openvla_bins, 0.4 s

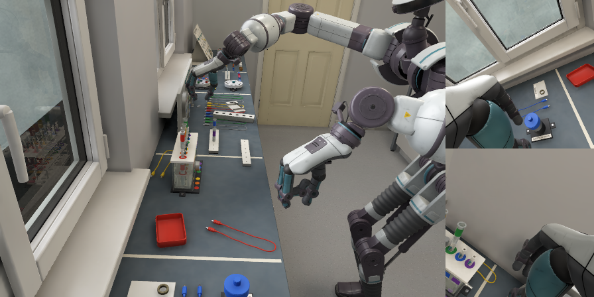R -90 -220 1446, -14 85 51, -99 -9 -13, 30, tips 22 33 153, 34 83 155, 9 83 154. L 169 116 787, -4 88 47, 96 -9 26, 15, tips 22 -34 153, 23 -83 155, 9 -54 93. Base. Camera 777, 4 -88 -48

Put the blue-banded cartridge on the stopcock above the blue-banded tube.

149 127 217 128 138 135 64 128 128 128 128 128 128 128 128 128 128 128 128 128 128 128 31 128 128 128 128 128 128 128 128 128 128 128 128
